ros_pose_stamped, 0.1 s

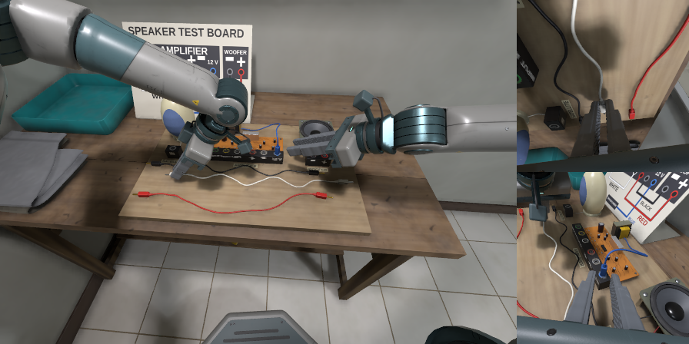R 539 -121 901, 48 66 -57, 81 -58 1, 24. L 514 188 851, 4 60 -80, -100 7 0, 10. Camera 132 -6 1289, 65 -3 -76, -5 -100 0
right_pose: {position: {x: 0.5394, y: -0.1208, z: 0.9006}, orientation: {x: -0.789, y: -0.405, z: -0.413, w: 0.208}}
right_gripper: {position: 0.0238}
left_pose: {position: {x: 0.5136, y: 0.1882, z: 0.8515}, orientation: {x: -0.646, y: 0.693, z: 0.218, w: 0.234}}
left_gripper: {position: 0.0099}

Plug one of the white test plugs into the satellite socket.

right_pose: {position: {x: 0.5364, y: -0.1235, z: 0.9034}, orientation: {x: -0.815, y: -0.438, z: -0.336, w: 0.176}}
left_pose: {position: {x: 0.5200, y: 0.1914, z: 0.8696}, orientation: {x: -0.675, y: 0.691, z: 0.177, w: 0.187}}
left_gripper: {position: 0.0005}
